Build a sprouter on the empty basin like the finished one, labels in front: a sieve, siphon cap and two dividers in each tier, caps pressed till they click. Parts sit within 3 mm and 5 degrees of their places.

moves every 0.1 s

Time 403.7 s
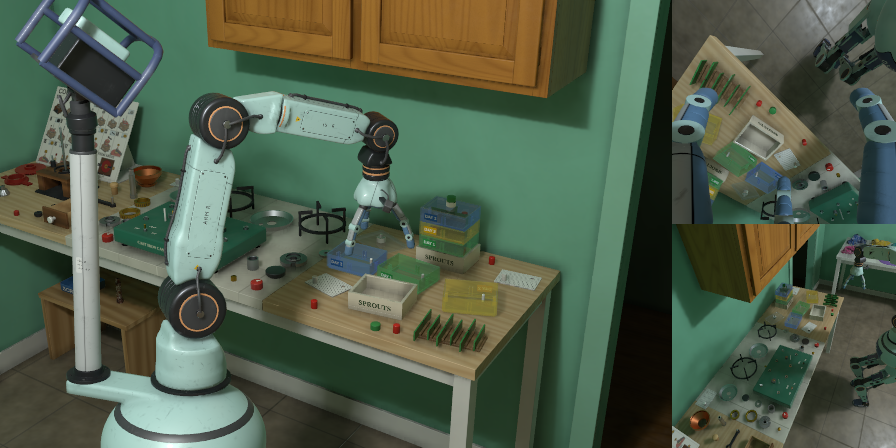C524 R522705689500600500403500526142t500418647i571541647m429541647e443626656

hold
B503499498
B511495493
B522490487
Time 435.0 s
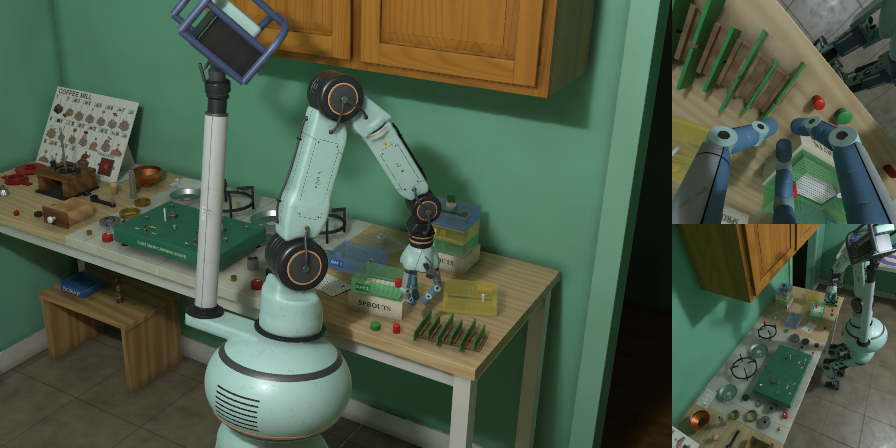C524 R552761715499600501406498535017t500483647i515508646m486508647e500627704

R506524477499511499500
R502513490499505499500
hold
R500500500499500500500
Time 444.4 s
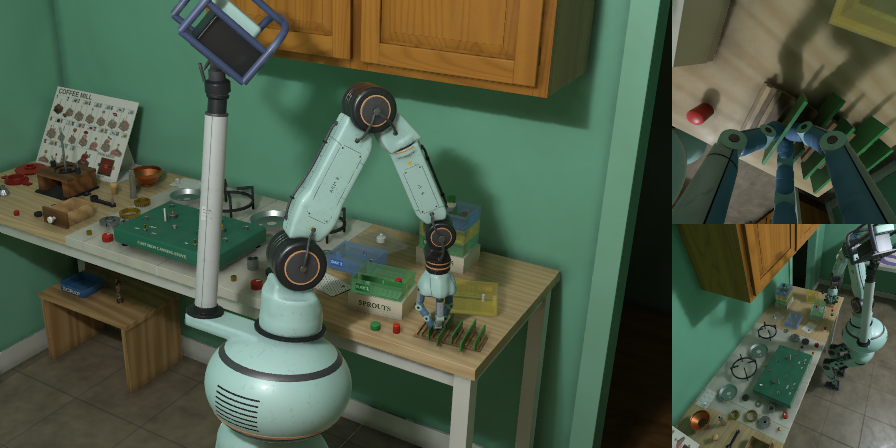C524 R562773711500600500591499458001t500491647i506505645m494505645e519634707

R501493500m512489491
R499485501i486490490m513491490
R496472505
R491462511
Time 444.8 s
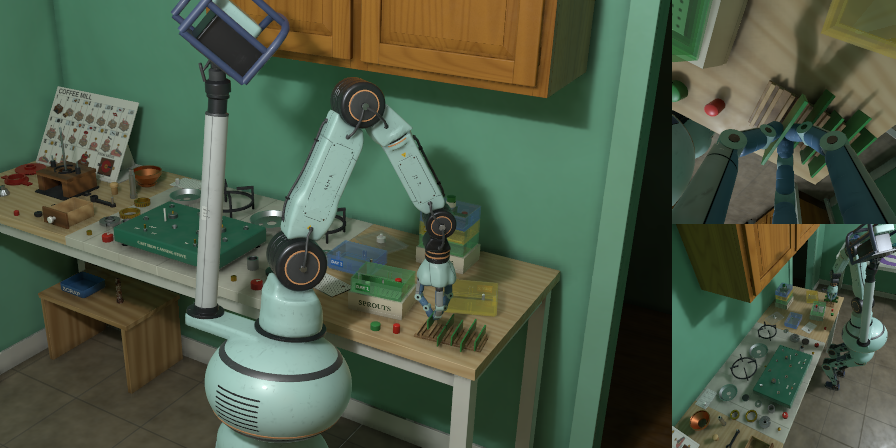C524 R561764712501600500591499458001t500491647i506505645m494505645e513631706

R481458524500500501500
R471459536
R465469544501499502500
R462480547
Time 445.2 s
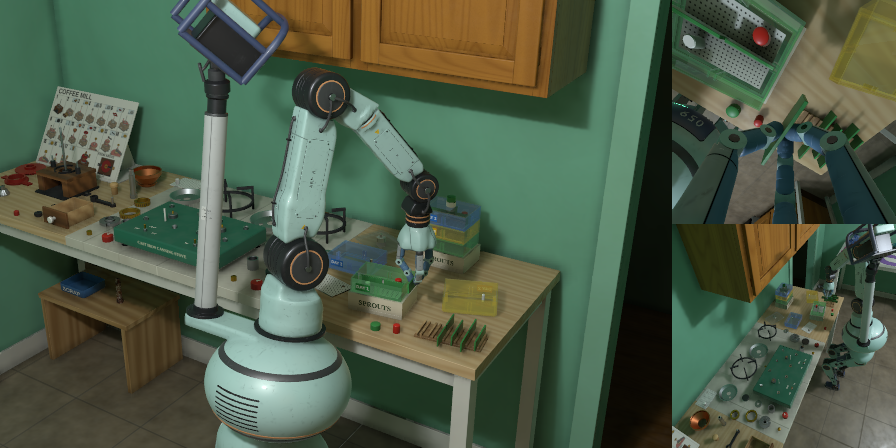C524 R548748728500600500591500459001t500491647i506506645m494505645e493625702

R462490548501500502500
R464498545
R471504536
R479508525502500502500
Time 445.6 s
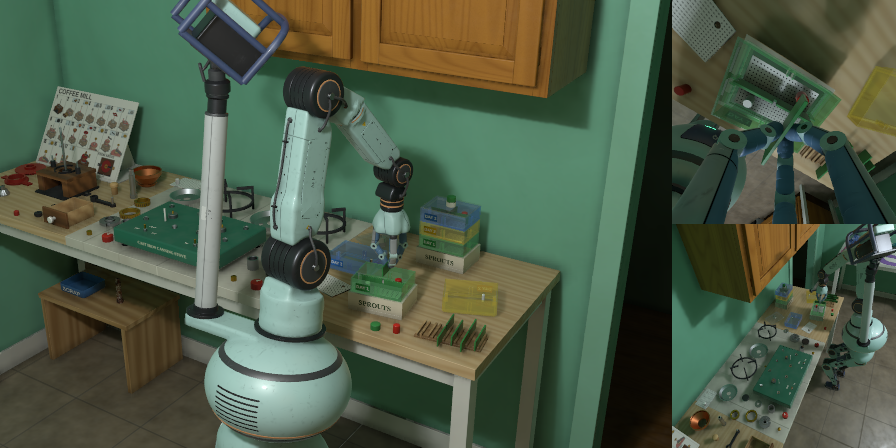C524 R534747745499600500591501459001t500491647i506506645m494505645e489624701

R490512513
R497513504
R500509500
R500503500
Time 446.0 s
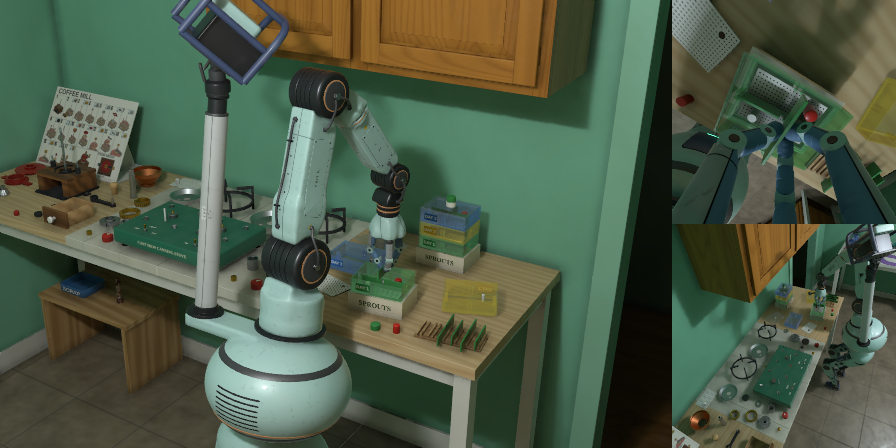C524 R533752747498600501591503459001t500491647i506506645m494505645e492625704

hold
hold
R499502500
R499503500501499501500
R499503500502499501500m512490491
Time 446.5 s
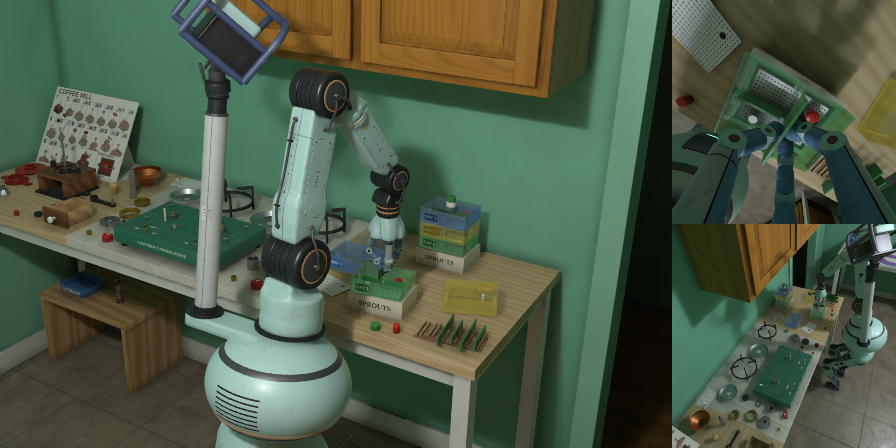C524 R532752747497600502591504459001t500491647i506506645m494505645e492625705

R499503500502500501500
R499504500501500501500
R500505500
R500506500
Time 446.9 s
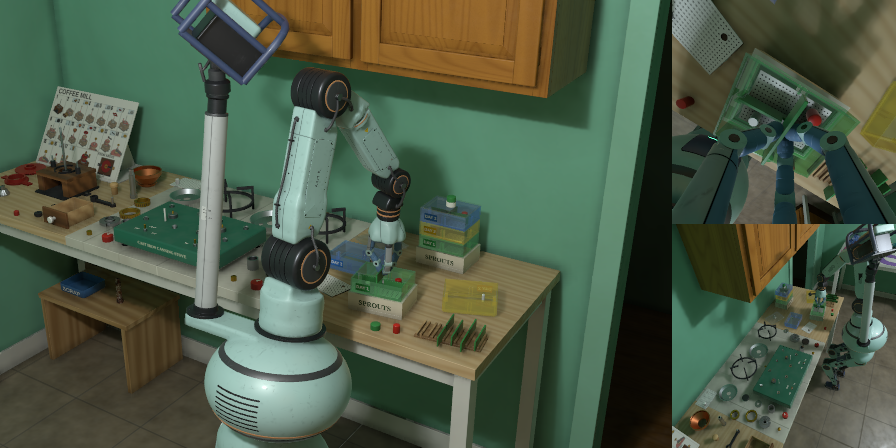C524 R532754747496600504591506460001t500491647i506506645m494505645e493625705

R500507500
R500508500
R500508500t500511495i490492493m509493494
R500504500t500504498i496497498m503497498
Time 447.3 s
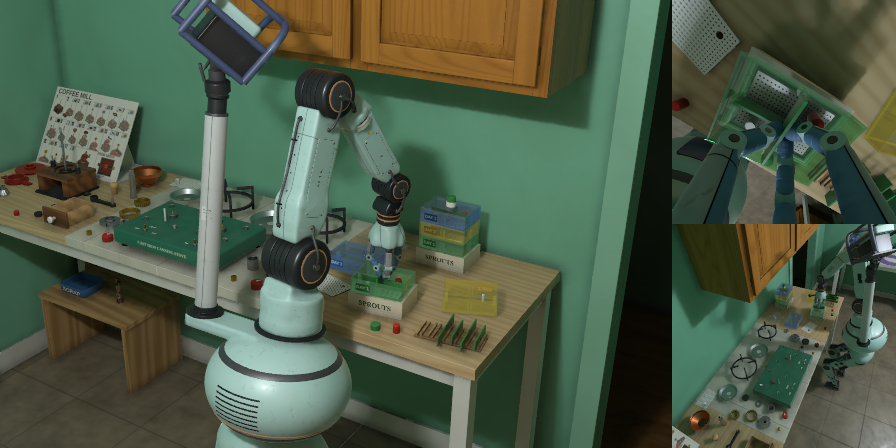C524 R532757747496600504591505460001t500491647i506506645m494505645e495626708

R500499500t500499500i501501500m499500500
Rt500497500i503502500m497501500
Rt500496500i504502500m496502500
Rt500492499i507503500m493503500
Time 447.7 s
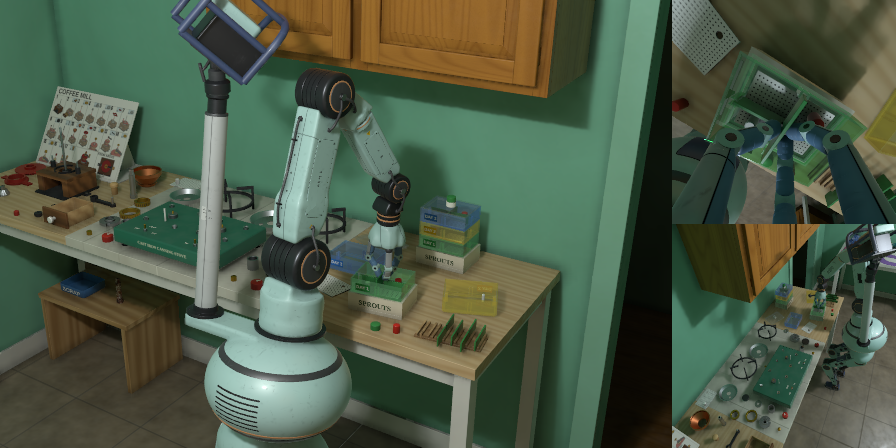C524 R532757747496600504591505460007t500487647i508507646m491507645e495626707

Rt500494499i507502501m494502501
hold
hold
Rt500501500
Ri501500500m499500500
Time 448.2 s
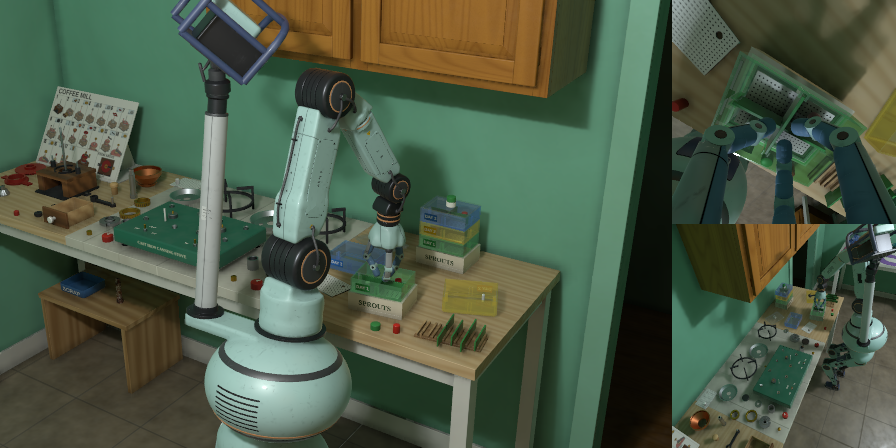C524 R532757747496600504591505460019t500481646i515509646m486509646e495626707

hold
hold
R501492500
R505485500500499500500
R518481500499497500500
